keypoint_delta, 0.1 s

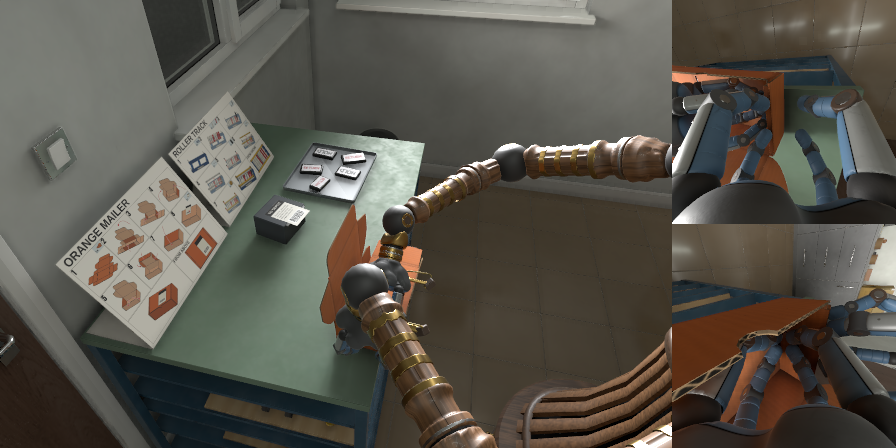R 74 935 645, -25 58 -78, -79 -59 -18, 14, tips 0 -17 179, 17 0 179, 1 16 179, -17 0 179. L 63 881 588, 9 96 27, 44 20 -87, 60, tips 0 40 179, 40 -1 177, 1 -40 178, -40 -1 179. Base. Camera 1783, -1 67 74, 100 2 0

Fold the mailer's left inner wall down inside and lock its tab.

R500508499509504501494495498t500492504i500500500m499500500r488490504 L501516502498498498502503491t500500499i500501503m499500502r500500500 B500500500
